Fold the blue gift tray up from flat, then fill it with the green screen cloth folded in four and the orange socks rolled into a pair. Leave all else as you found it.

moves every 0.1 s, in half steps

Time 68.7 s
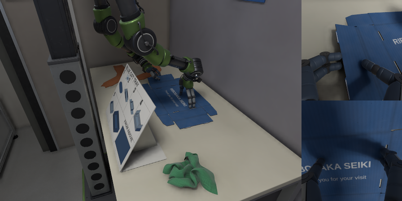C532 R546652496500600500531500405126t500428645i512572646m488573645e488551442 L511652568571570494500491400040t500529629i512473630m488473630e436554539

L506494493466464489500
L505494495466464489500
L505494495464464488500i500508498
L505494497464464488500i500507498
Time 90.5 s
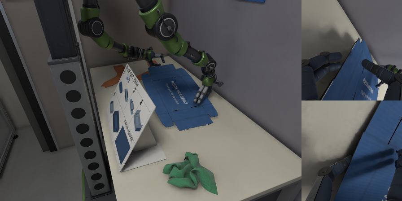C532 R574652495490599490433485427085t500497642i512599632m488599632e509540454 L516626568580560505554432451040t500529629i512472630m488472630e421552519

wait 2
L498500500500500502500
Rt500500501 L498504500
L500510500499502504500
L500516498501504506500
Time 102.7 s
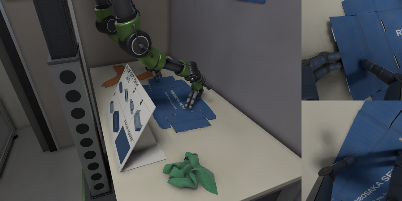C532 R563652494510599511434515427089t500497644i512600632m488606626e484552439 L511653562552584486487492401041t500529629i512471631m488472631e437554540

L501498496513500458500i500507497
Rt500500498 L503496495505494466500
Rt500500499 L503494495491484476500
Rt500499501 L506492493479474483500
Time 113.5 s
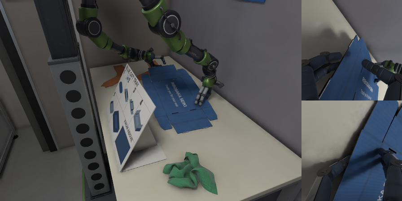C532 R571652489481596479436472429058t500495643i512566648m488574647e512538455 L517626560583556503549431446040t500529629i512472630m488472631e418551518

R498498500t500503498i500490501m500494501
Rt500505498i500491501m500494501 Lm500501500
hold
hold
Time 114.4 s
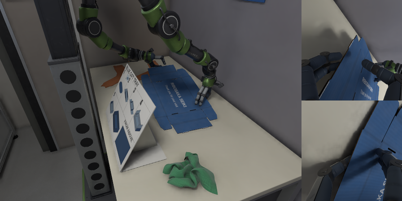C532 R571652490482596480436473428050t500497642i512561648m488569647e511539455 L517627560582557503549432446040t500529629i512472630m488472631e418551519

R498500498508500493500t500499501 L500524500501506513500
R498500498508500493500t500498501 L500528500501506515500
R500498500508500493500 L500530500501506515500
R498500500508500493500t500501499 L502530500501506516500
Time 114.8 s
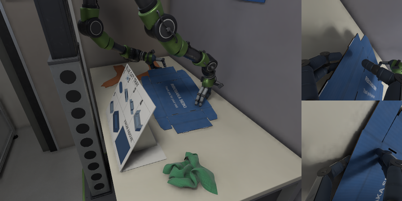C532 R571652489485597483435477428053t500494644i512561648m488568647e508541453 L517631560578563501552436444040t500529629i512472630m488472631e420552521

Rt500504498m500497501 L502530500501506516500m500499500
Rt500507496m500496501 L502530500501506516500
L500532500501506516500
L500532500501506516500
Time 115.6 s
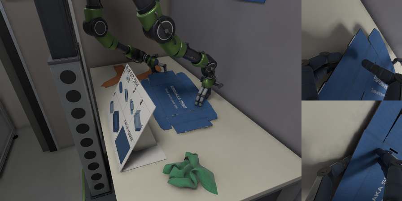C532 R571652490486598485435479427051t500497642i512562648m488567648e506542452 L518641561566575496559446440041t500529629i512472630m488472631e424553526

L502530500500510518500
L500530498498510518500
L500530498498510518500
L500528500500510518500
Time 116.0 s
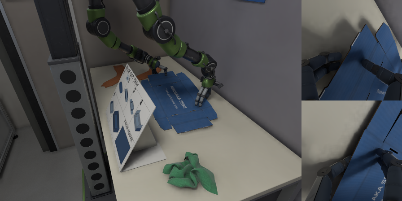C532 R571652490486598485435479427051t500497642i512562648m488567648e506542452 L518646561558581492561451437040t500529629i512472630m488472631e428554530

L496524507502514519500
L495518513502516519500
L492512521502520519500
L491504523502522519500
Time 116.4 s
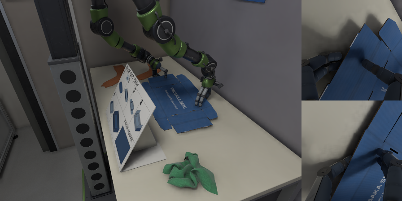C532 R571652490486598485435479427051t500497642i512562648m488566648e506542452 L517650562548587489560458432041t500529629i512472630m488472631e432554534

L491496523503524517500
L492488517503526517500
L494482507501526516500
L496474501501526516500
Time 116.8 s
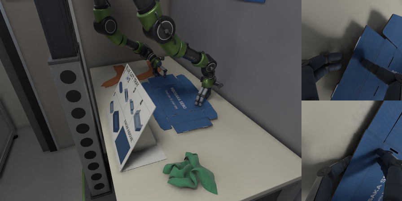C532 R571652490486598484435479427050t500497642i512562648m488566648e506542452 L516650565540590485555463425040t500529629i512472630m488472631e436554538

L497472495501526515500
L497470493501528515500
L497470493501526515500
L497470495501526515500
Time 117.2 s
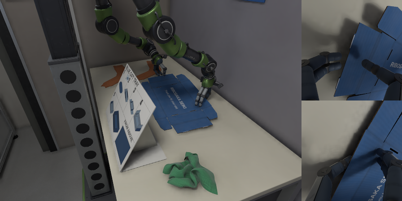C532 R571652490486598485434479427050t500497642i512562648m488566648e506542452 L515645564529594480545468417040t500529629i512472630m488472631e438554539

L497476495502520511500
L497482495500516508500
hold
L498492498
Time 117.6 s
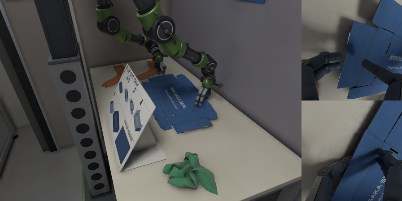C532 R571652490486598485435479427050t500497642i512562648m488566648e506542452 L515642564522595478538471412040t500529629i512472630m488472631e439554541

hold
hold
hold
L499496494502502500500t500504501i500496501m500496501
L501494486505502503500t500513512i500487512m500488512
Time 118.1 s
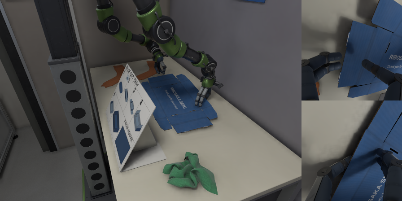C532 R571652490486598485435479427050t500497642i512562648m488566648e506542452 L515642564521595478538471412041t500529629i512472630m488471631e439554541

L506490473509506508500t500521516i500483515m500484515
L509486459514508513500t500524513i500479512m500479512
L512482452515512515500t500525506i500476506m500475506
L512480445517514518500t500523502i500479503m500479503
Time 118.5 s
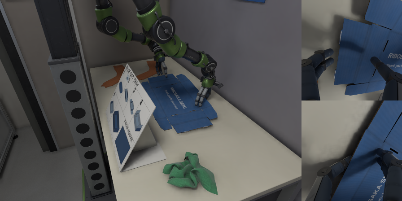C532 R571652490486598485435479427050t500497642i512562648m488566648e506542452 L516640560516597482536477410085t500553645i512451645m488451645e438554538

L514480444519514518500t500515500m500486501
L514482442519512518500i500490500m500491500
L516486442516510514500
L515490440510508510500
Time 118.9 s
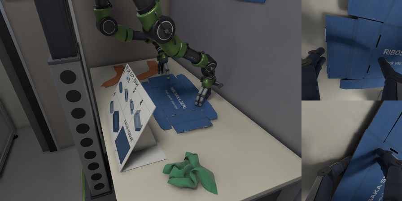C532 R571652490486598485435479427050t500497642i512562648m488566648e506542452 L518638551504600492531491405124t500571646i512430647m488430647e437554537

L515496438
L516500436503504503500
L516502434
L516504434502502500500
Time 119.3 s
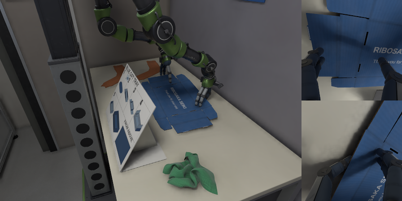C532 R571652490486598485434479427050t500497642i512562648m488566648e506542452 L521637541501600495529495404125t500571646i512429647m488429647e437554536

L516504434502502500500
L518504436504502501500
L518504436
L518504436
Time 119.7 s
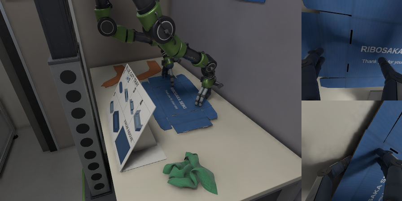C532 R571652490486598485434479427050t500497642i512562648m488566648e506542452 L524638531501600497528497404125t500571646i512429647m488429647e438554536

L516504434502502500500
L516504434
L516504434502502500500
L516504436502502500500
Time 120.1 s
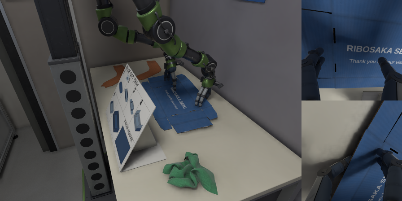C532 R571652490486598485434479427050t500497642i512562648m488566648e506542452 L526639521500600498527498404125t500571646i512429647m488429647e440554535

L517504438504502499500
L517508440
L512516452
L507526465500500500500
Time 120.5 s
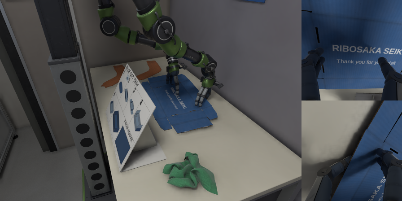C532 R571652490486598485434479427050t500497642i512562648m488566648e506542452 L529640512500600500526500403125t500571646i512429647m488429647e444553534

L505528478
L500524490
L499516496
R498498500
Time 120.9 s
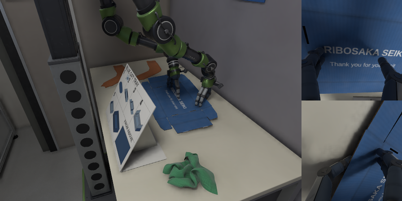C532 R571652490486598485434479427050t500497642i512562648m488566648e506542452 L530645509500600500526500403125t500571646i512429647m488429647e446553534

hold
hold
hold
L498504500
L498512500
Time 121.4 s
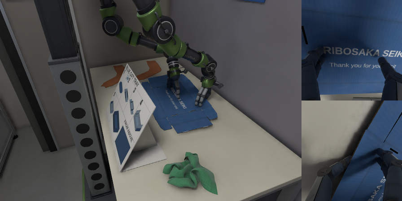C532 R571652489486598485434479427050t500497642i512562648m488566648e506542452 L530645509500600500526500403125t500571646i512429647m488429647e447553534

L498520500
L498524500
Rt500500501 L498528500i500501500
Rm500497500 L498528500
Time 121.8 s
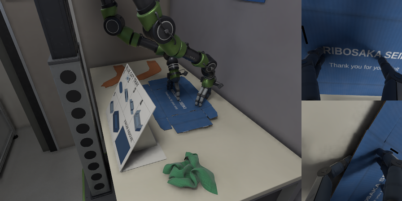C532 R571652489486598485435479427051t500495643i512563648m488565648e506542452 L530649509500600500526500403125t500571646i512429647m488429647e449553533

Rt500501501 L498528500
Rt500504499 L498528500
Rt500506497 L496526499
Rt500508495 L496518501m500501500
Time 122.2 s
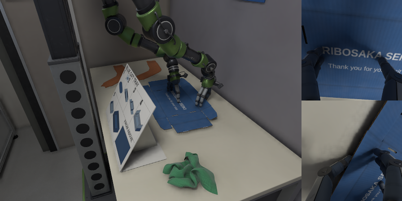C532 R571652489487598485434480427048t500495644i512557649m488563648e506542451 L530652509500600500526500404126t500571646i512428646m488428647e451552533

Rt500509494i500498500 L496510501i500502500
R500500500500500500500t500510493 L500500500500500500500t500501500i500503500
Rt500509493
R498496500i500498500 L500500500i500503501
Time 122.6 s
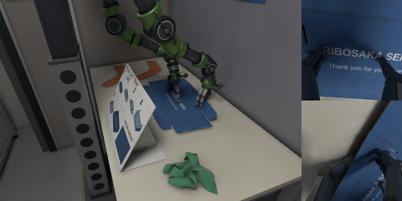C532 R572652489487598485435480427042t500500640i512557649m488563648e507542452 L530652509500600500526500403126t500572645i512429646m488429646e451552533

Rt500504498 Lm500502500
Rt500500501
Rt500496504 Lt500499500
Rt500494506 L498506500m500501501
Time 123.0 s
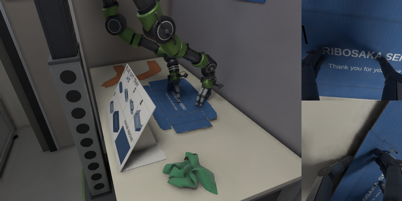C532 R571652489487598485435480427046t500496643i512556649m488563648e506542452 L530651509500600500526500403126t500572645i512429646m488430646e451552533

Rt500494505i500496500 L498510500i500502502
Ri500496500 L498512502
Rt500497501 L498512502t500499501i500503502
R498502502t500498498 L498512502
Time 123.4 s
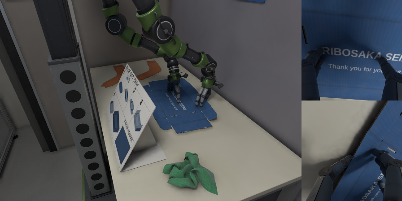C532 R571652489487598485434480427045t500495645i512553649m488563648e506542451 L530652509500600501526501403126t500572645i512429647m488429646e452552533

R500500500t500499496 L500500500m500502501
Rt500499496
Rt500503495 Li500504501
Rt500507495i500498499
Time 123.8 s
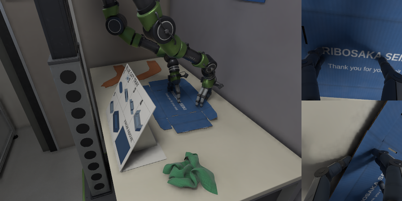C532 R572652489487598485435480427048t500493642i512553649m488563648e506542451 L531652509500600500526500404126t500572646i512429647m488429647e452552533

Rt500509496i500497500
Rt500502499i500503500m500505498
Rt500499500i500503501m500511497
Ri500511498m500518493
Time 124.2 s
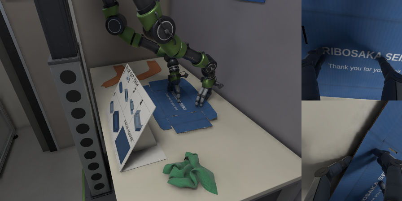C532 R572652489487598485435480427053t500493641i512556648m488569646e506542451 L531651509500600500526500403126t500572646i512429647m488429647e452552533

Ri500519495m500518493 Lt500499500i500504501
R498496502i500518495m500517492
Ri500515495m500512494 Lm500502500
Ri500510497m500509495
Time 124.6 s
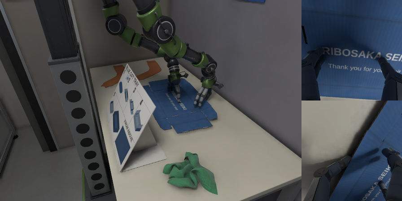C532 R572652489487598485434480427073t500492642i512576643m488588638e506542451 L531651509500600501526501404126t500572645i512429646m488430647e452552533

Ri500508497m500507496
Ri500507498m500506497
Ri500506498m500505497
Ri500505498m500505497
Ri500506498m500505497
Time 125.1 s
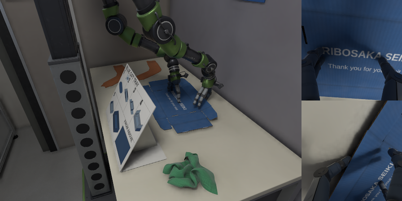C532 R572652489487598485434480427083t500492642i512586639m488598632e506542451 L531651509500600500526500404125t500572645i512429646m488430646e452552533

Rm500504497
Ri500505497m500503498 Li500505501
Ri500506496m500501499 Lm500501501
Ri500506496
Ri500504498 L498506502
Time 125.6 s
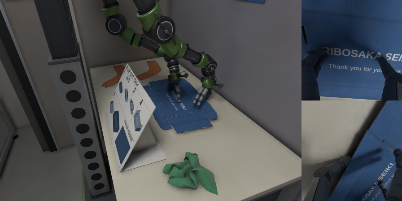C532 R572652489487598485434480427088t500492642i512594636m488601631e506542451 L531651509500600500526500404125t500572645i512430646m488430647e452552533

Ri500503499 L498510502
Ri500503498 L496512501
Ri500504497 L496512501
Ri500502498 L496512501
